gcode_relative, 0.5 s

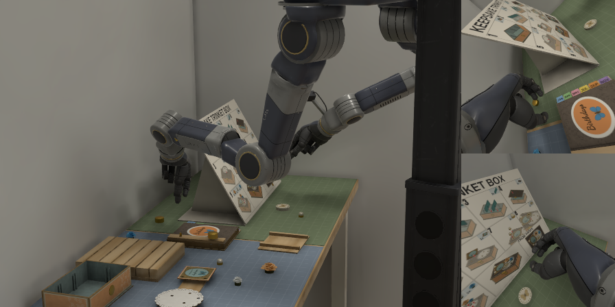R 467 -300 140, 48 42 -76, 65 -76 -1, 15, tips 16 32 124, 24 62 125, 7 62 125, -10 40 66, -21 39 60. L 568 64 98, 10 1 -99, -50 87 -4, 34, tips 15 -22 125, 24 -71 125, 6 -71 125, -10 -40 66, -22 -39 59. Base. Camera -708 1488 678, 60 -77 -24, -79 -61 -2

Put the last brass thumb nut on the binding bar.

T1 G91 G1 X0.0 Y0.0 Z0.0 A0.0 B0.0 C0.0 S15.2
T2 G91 G1 X83.6 Y-18.9 Z-7.4 A-1.0 B-2.3 C19.0 S34.4
